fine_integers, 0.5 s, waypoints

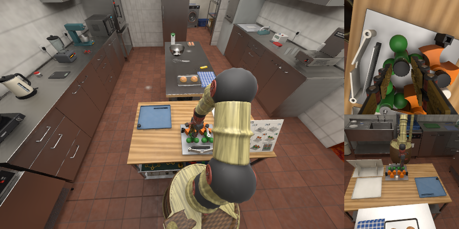R 394 -198 965, 0 0 -100, 100 -7 0, 37. Base. Camera 45 157 1792, 57 -26 -78, -42 -91 0
39444,-19792,96478,-22920,-21476,-25,3708,0,0,0

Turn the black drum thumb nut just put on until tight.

39458,-19808,96472,-8352,-30256,-16,3711,8,21,1
